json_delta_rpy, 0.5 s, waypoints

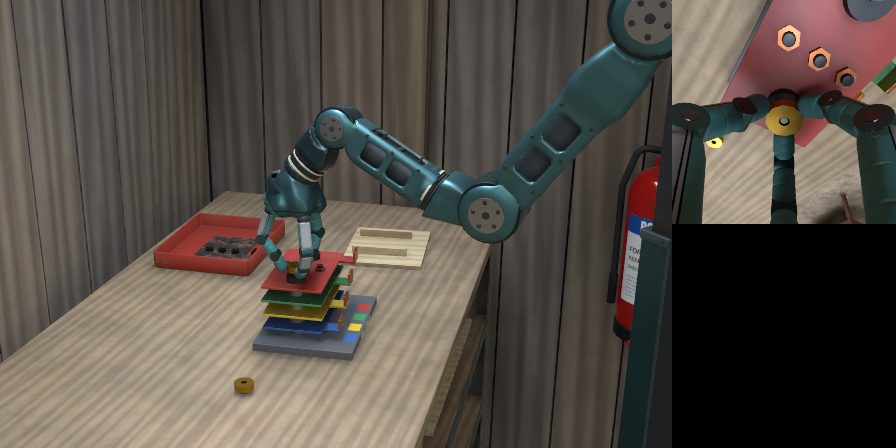R 394 -401 983, 0 0 -100, -78 62 -1, 26, tips 0 -22 151, 19 11 151, -18 10 151. Base. Camera 1003 844 1555, -45 -82 -34, -88 48 0

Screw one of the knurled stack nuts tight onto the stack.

{"arm": {"position": {"x": -0.6, "y": 0.8, "z": -0.2}, "rotation": {"roll": 0.2, "pitch": 0.2, "yaw": 56.0}, "grip": 0.19, "index": {"index_x": 0.3, "index_y": 0.6, "index_z": -0.1}, "middle": {"middle_x": -0.4, "middle_y": 0.7, "middle_z": -0.2}}, "base": {"forward": -0.3, "left": 0.0, "turn_left": 0.0}}
